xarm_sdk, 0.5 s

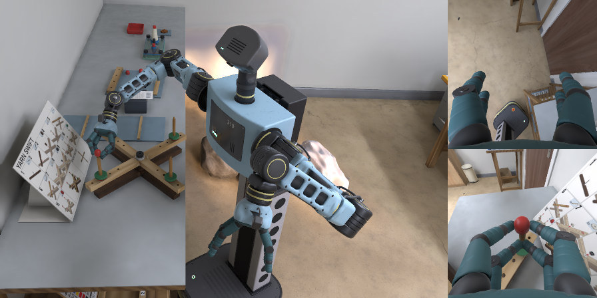R 454 -319 193, 56 63 -53, 75 -66 1, 18, tips 19 -17 131, 19 17 131, -19 6 130, -19 -6 130. L 402 470 436, 42 24 -88, 73 -67 16, 112, tips 19 66 131, 19 -66 131, -19 -66 131, -19 66 131. Base. Camera 810 906 1196, -48 -63 -61, -83 56 7
right.set_servo_cartesian([454.5, -318.8, 193.1, 178.9, -57.8, 49.6])
right.set_gripper_position(136)
right.move_thumb(18.7, -17.2, 131.1)
right.move_index(18.6, 16.9, 130.9)
right.move_middle(-18.6, 6.1, 130.4)
right.move_ring(-18.6, -6.1, 130.4)
left.set_servo_cartesian([401.5, 470.3, 435.7, 169.5, -26.9, 52.4])
left.set_gripper_position(850)
left.move_thumb(18.6, 66.1, 131.0)
left.move_index(18.6, -66.1, 131.1)
left.move_middle(-18.6, -66.1, 131.1)
left.move_ring(-18.6, 66.1, 131.0)
base.move(0.0, 0.0, 0.0)

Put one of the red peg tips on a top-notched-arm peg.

right.set_servo_cartesian([455.1, -319.2, 190.1, 178.8, -57.8, 49.7])
right.set_gripper_position(171)
right.move_thumb(18.7, -20.6, 131.2)
right.move_index(18.6, 20.2, 131.0)
right.move_middle(-18.6, 10.2, 130.5)
right.move_ring(-18.6, -9.6, 130.5)
left.set_servo_cartesian([401.4, 470.3, 435.8, 169.5, -26.8, 52.4])
